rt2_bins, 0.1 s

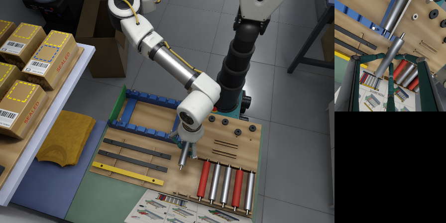R 586 -142 893, 1 0 -100, 1 100 0, 28, tips 0 -25 199, 14 11 198, -13 11 198. Base. Camera 921 -117 1765, -47 -14 -87, -26 96 -2

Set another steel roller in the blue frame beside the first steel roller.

0 111 117 134 128 128 128 237 128 128 128 128 128 128 128 128 128 128 128 128
